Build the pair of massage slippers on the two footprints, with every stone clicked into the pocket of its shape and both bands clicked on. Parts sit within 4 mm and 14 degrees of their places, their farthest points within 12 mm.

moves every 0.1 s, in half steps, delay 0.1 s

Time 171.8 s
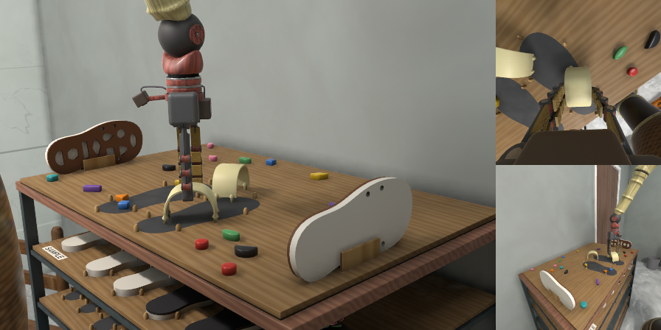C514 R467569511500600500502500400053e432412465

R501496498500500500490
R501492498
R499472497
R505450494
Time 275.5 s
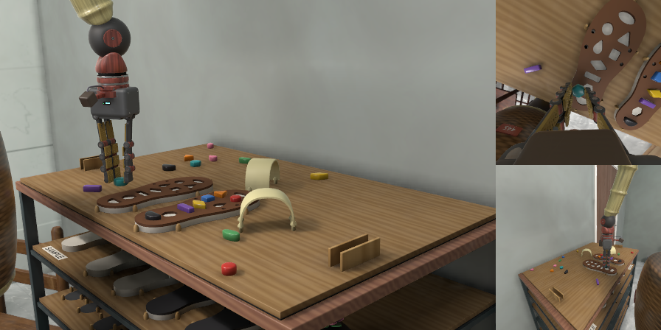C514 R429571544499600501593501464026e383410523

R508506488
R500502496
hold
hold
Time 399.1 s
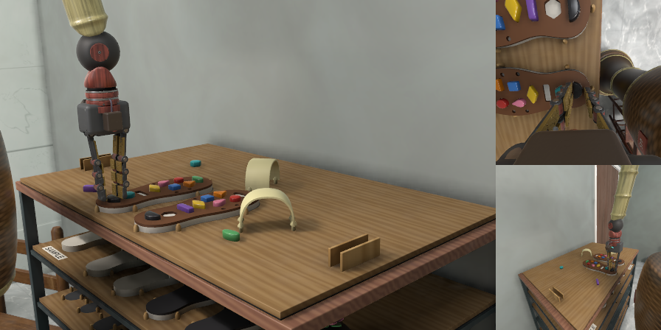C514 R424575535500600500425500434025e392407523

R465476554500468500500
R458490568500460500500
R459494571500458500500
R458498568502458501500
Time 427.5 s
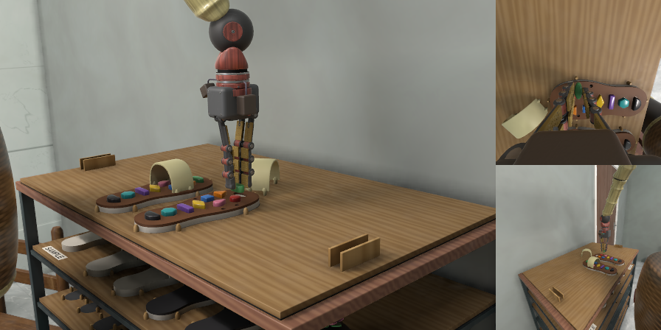C514 R490569525500600499427499432017e421421516

R500520564502506501500
R500512536
R500504513501502498500
R498498504
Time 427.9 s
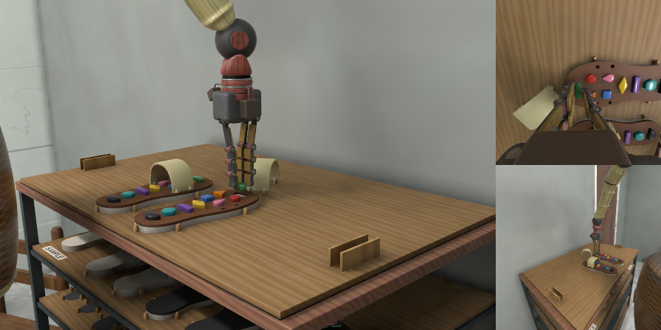C514 R490573540499600499424499435017e423425523

hold
hold
hold
R496502500
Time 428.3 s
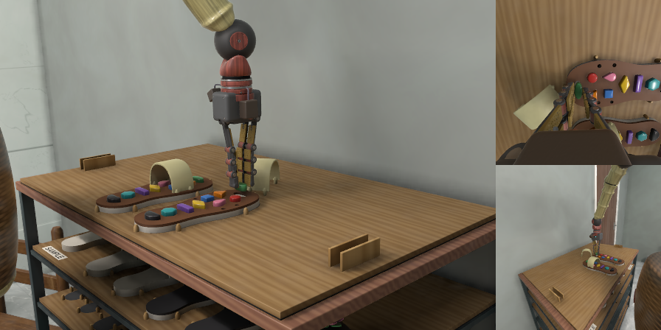C514 R491573540500600500424500435017e423425524

R496508500
R494512499501498498500
R496512500
R496514500
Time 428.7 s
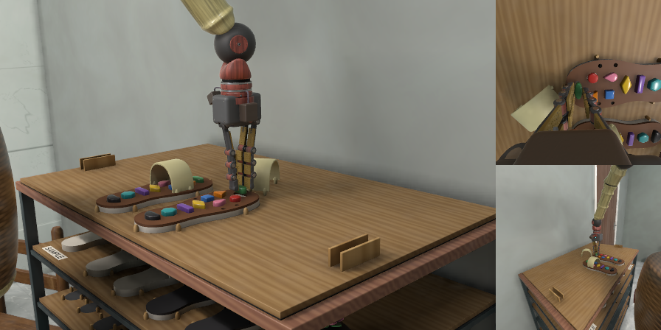C514 R490575540500600500424500435017e423426524

R498514499
R498500499
R496486498
R496484498
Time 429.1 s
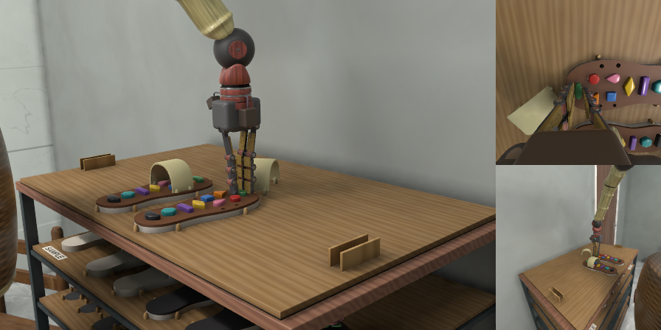C514 R490577541501600500424500435017e424428524

hold
R496490500499500502500
hold
hold
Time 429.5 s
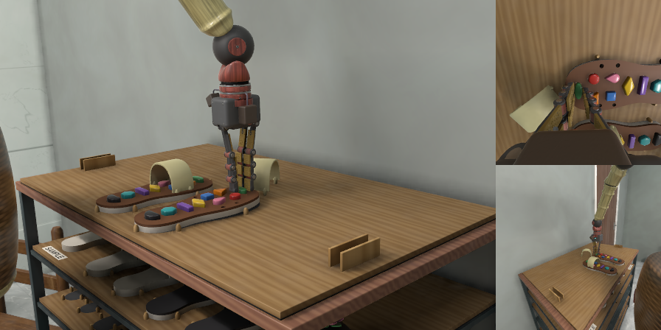C514 R490575540501600500424501435017e423427524

hold
R498502499500500500510
R498508499500500500506
R496508498
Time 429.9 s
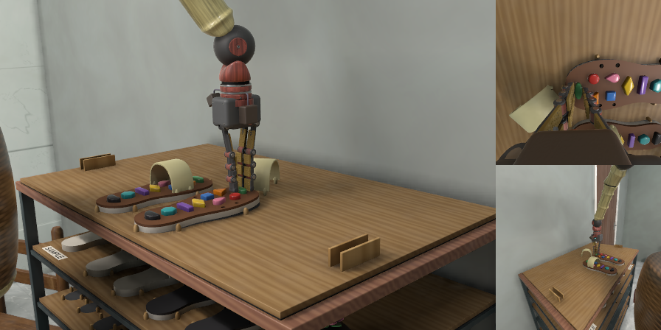C514 R490576541500600500424500435017e423427524

hold
hold
R497494501
hold
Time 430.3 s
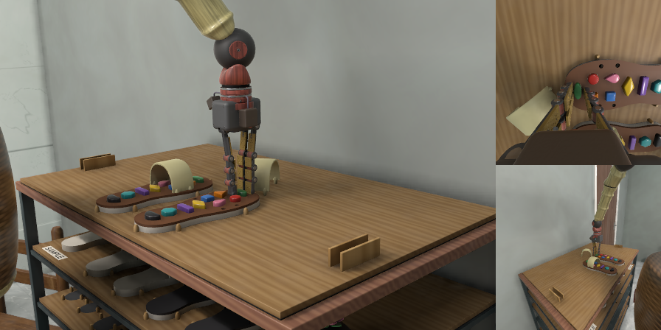C514 R490577540500600500424500435023e424428524

hold
hold
R498472499
R498446499500498500500
R499420502501490498500
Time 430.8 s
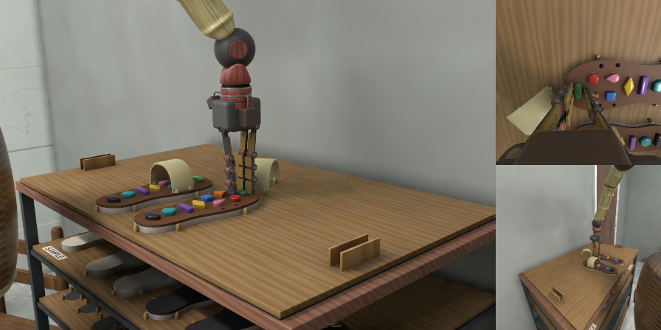C514 R490576540500600500424500435023e424427524

R497418505500480500540
R512440526500470500540
R527474551499464502540
R535496566499462502540
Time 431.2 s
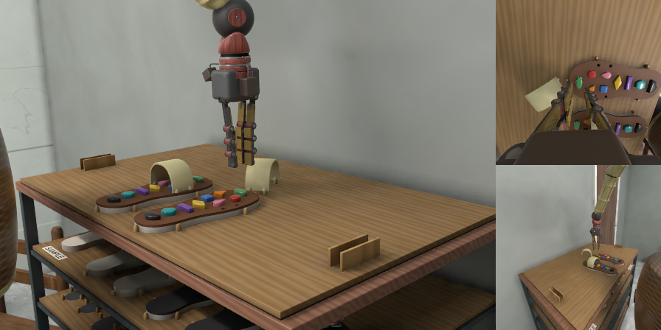C514 R491561542501600500433501426023e418419524

R537500567500462500540
R532496562501462498540
R526496557501464498540
R521500544501472498540
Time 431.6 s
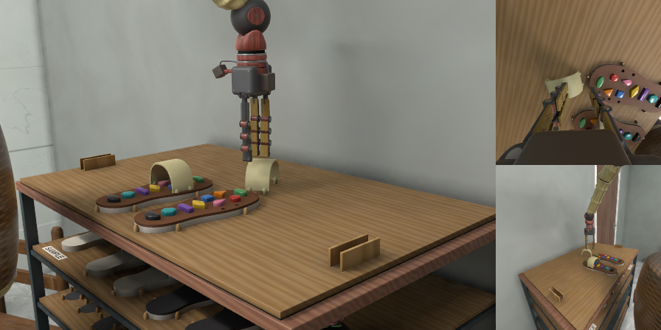C514 R498561554500600500453500412044e422424531

R515508529500478500540
R506510514500488500540
R502504505501494498534
hold
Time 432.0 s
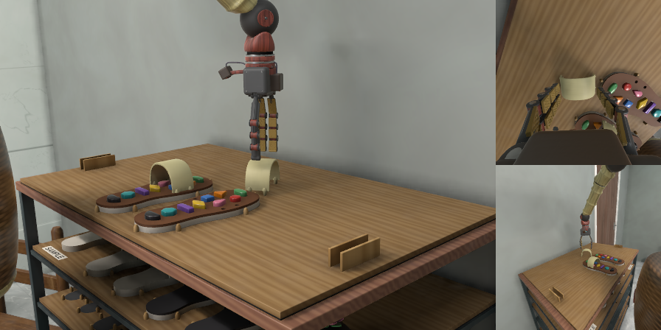C514 R503563563500600499471499404084e425429534

R496496498
hold
hold
R497514501
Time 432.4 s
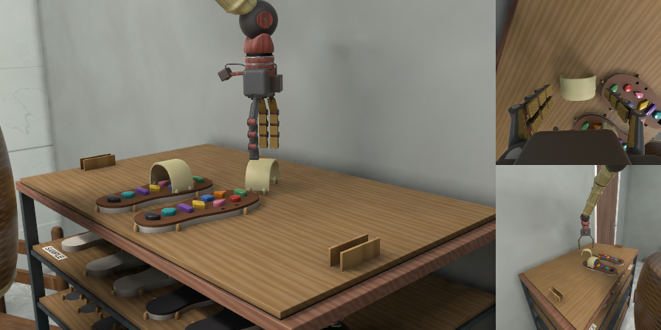C514 R503563563500600500472500404109e425429534

R498534499
R496550498
R498550499500500500479
R497540501
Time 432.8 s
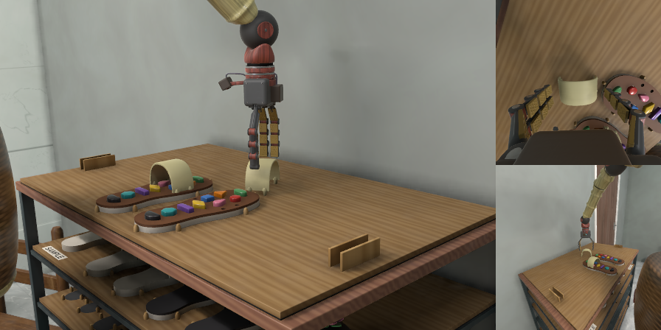C514 R503570563500600500472500404109e427433535

R496528500
R496512500
hold
hold
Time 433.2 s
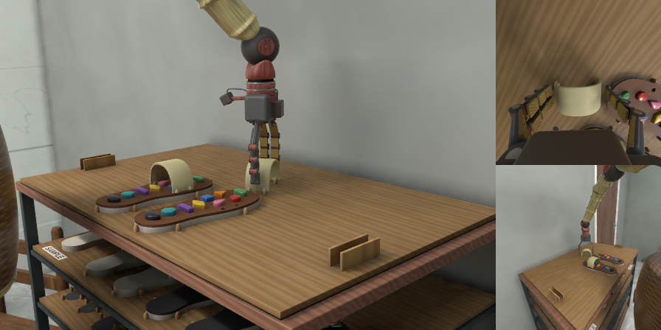C514 R503577563500600500472500404108e429437536

R498496499500500500483
hold
R498492499
R496472498500498500500
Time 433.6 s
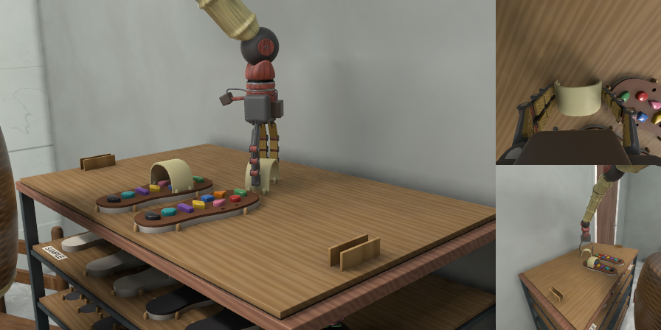C514 R503577563500600500472500404096e429437536

R495450496500492500500
R486444484500478500500
R472456466500466500500
R463472453500462500500
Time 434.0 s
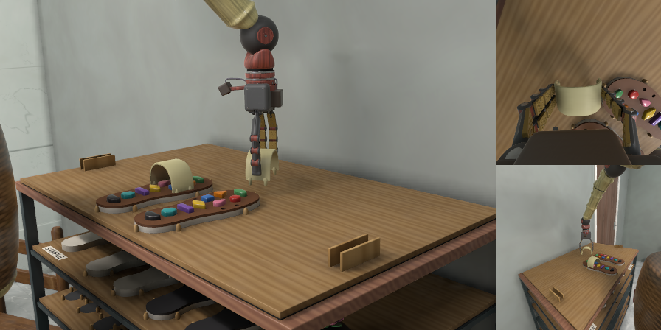C514 R502570561500600500479500402095e427432534

R461480448500460500500
R460486445500460500500
R460490445500460500500
R458494444497460501500
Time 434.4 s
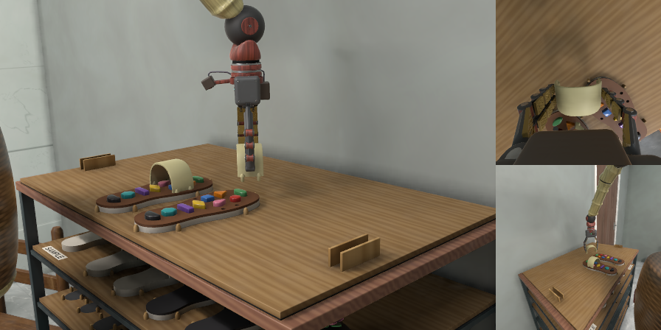C514 R495566551500600501507501400095e422424528

R458496444497460501500
R457500446500460500500
R458502444500460500500
R458506444500460500500
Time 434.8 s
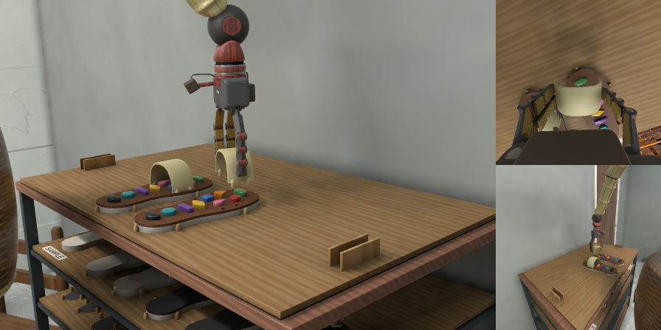C514 R487566540500600500536500407095e418419523

R463510449498462499500
R469512463497470501500
R480514477497476501500
R490510488500486500500
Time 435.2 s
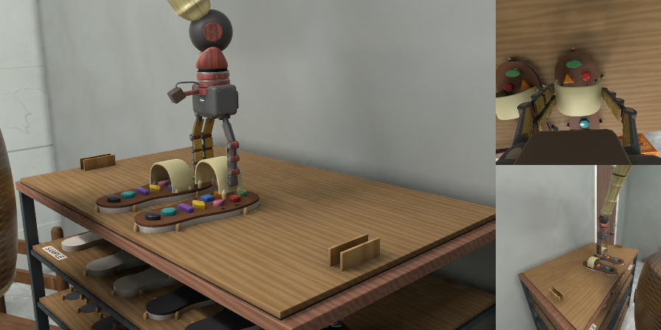C514 R479569529500600500559500419095e416417518

R495504496500494500500
hold
R497496501
hold
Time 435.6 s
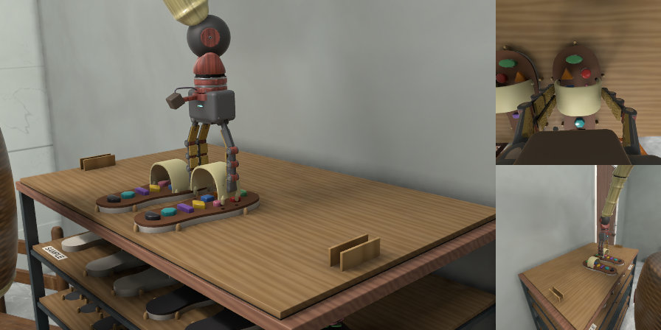C514 R478571528500600500564500423095e416418517

hold
R497502501
R497508501
R497510501501498498500
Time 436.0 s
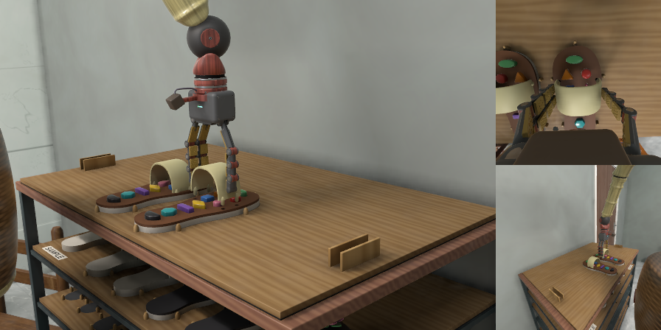C514 R478571528500600500564500423095e416418517

R498510499
R496510498500500500500
R496512498
R497516501
